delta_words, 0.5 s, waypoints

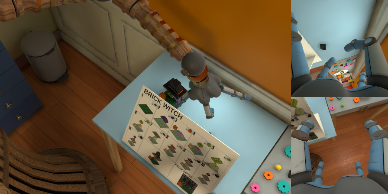R 168 961 94, 45 87 20, -15 29 -94, 195, tips 0 -110 179, 109 0 179, 0 109 179, -109 0 179. L 251 1066 593, 37 93 -3, 9 0 100, 47, tips 0 34 163, 145 0 158, 0 -33 163, -143 0 160. Base. Camera 1198, -2 86 51, 100 2 0

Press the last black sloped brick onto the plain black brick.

R right 1 down 1 near 2 tipaway 0 L right 106 down 3 near 86 ccw 6 tipright 4i500500500m500499499r498500497 B500500500
